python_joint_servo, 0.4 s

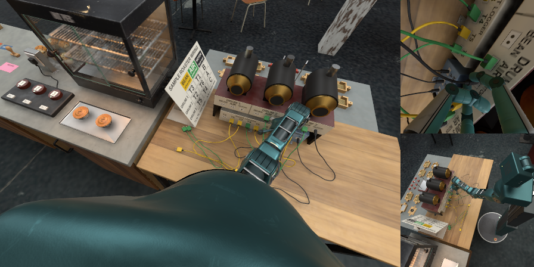R joints 22 39 60 0 -98 -21, 644 -191 147, 65 -1 -76, 76 -1 65, 21, tips 0 30 107, 12 7 153, -11 7 153. Torso joints 834. Base. Head 19 60. Camera 92 22 852, 47 16 -87, 33 -94 0
arm.servo_j([0.384, 0.678, 1.039, 0.003, -1.710, -0.367])
arm.gripper.move(0.021)
arm.move_thumb(0.000, 0.030, 0.107)
arm.move_index(0.012, 0.007, 0.153)
arm.move_middle(-0.011, 0.007, 0.153)
torso.move(0.834)
base.move(0.000, 0.000, 0.000)
head.move(0.334, 1.052)

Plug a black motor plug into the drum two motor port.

arm.servo_j([0.376, 0.726, 0.949, 0.003, -1.664, -0.358])
arm.gripper.move(0.006)
arm.move_index(-0.002, -0.001, 0.145)
arm.move_middle(0.001, -0.001, 0.146)
